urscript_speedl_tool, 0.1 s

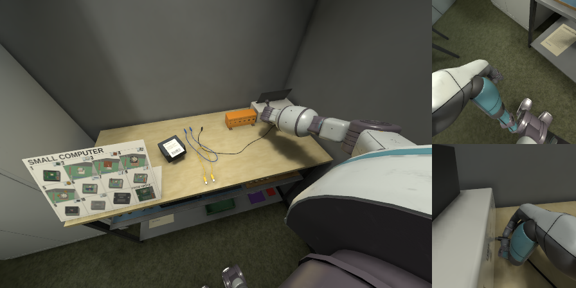R 435 697 813, 5 82 56, 100 0 -8, 0, tips 24 43 133, 27 68 135, 9 54 85. L -234 846 -150, 47 88 7, 88 -47 6, 119, tips 21 14 152, 30 -130 154, 6 -130 154. Base. Head -31 49. Camera 1497, 0 76 66, 100 0 0

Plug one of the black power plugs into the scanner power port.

speedl(in_tool([0.026, 0.001, -0.053, 0.00, 0.00, 0.00]), a=5) # right
rq_move(255) # right
set_thumb([-0.004, -0.019, 0.009]) # right
set_index([-0.003, 0.020, 0.011]) # right
set_middle([0.000, 0.000, -0.013]) # right
speedl(in_tool([0.000, 0.000, 0.000, 0.00, 0.00, 0.00]), a=5) # left
rq_move(0) # left
set_thumb([0.000, 0.000, 0.000]) # left
set_index([0.000, 0.000, 0.000]) # left
set_middle([0.000, 0.000, 0.000]) # left
set_base([0.000, 0.000, 0.00])
set_head([0.00, 0.00])
